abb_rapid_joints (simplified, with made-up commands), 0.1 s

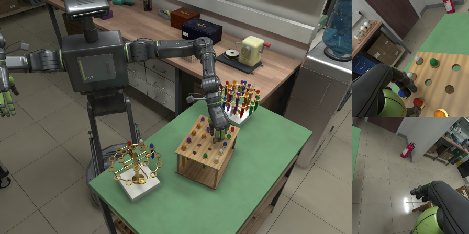R joints 129 68 -82 113 -85 98 -134, 397 -297 414, -1 0 -100, 100 0 -1, 96, tips 15 -12 123, 21 106 124, 4 106 125, -13 107 122, -28 104 102. L joints 111 72 -112 90 78 -55 32, 546 451 188, 0 -1 -100, -99 -16 0, 23, tips 15 -28 125, 24 -66 126, 7 -66 126, -10 -40 66, -21 -39 60. Torso joints 460. Base. Camera 1297 84 1067, -71 18 -68, 25 97 0
T_ROB_R: MoveAbsJ [128.8,68.2,-82.4,113.3,-85.3,98.3,-134.2], v10, fine, tool0;
T_ROB_R: g_MoveTo 96.0;
T_ROB_R: Set_thumb [14.9,-12.0,123.1];
T_ROB_R: Set_index [21.1,105.7,124.2];
T_ROB_R: Set_middle [3.9,106.3,125.3];
T_ROB_R: Set_ring [-12.5,106.7,121.6];
T_ROB_R: Set_little [-28.2,104.4,102.2];
T_ROB_L: MoveAbsJ [111.0,71.9,-112.2,89.7,78.1,-54.7,31.8], v10, fine, tool0;
T_ROB_L: g_MoveTo 23.5;
T_ROB_L: Set_thumb [15.3,-27.6,124.7];
T_ROB_L: Set_index [23.9,-65.9,125.7];
T_ROB_L: Set_middle [6.7,-66.3,125.8];
T_ROB_L: Set_ring [-9.8,-39.7,65.9];
T_ROB_L: Set_little [-21.5,-38.9,59.6];
Set_torso [459.6];
Set_base [0.0,0.0,0.0];

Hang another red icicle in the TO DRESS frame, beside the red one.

T_ROB_L: MoveAbsJ [109.5,71.9,-112.5,89.6,77.4,-52.9,32.3], v80, fine, tool0;
T_ROB_L: g_MoveTo 16.9;
T_ROB_L: Set_thumb [15.3,-33.6,124.7];
T_ROB_L: Set_index [23.9,-59.9,125.7];
T_ROB_L: Set_middle [6.7,-60.3,125.9];
T_ROB_L: Set_ring [-9.9,-39.7,65.4];
T_ROB_L: Set_little [-21.3,-38.9,59.6];
Set_base [0.1,0.0,0.0];
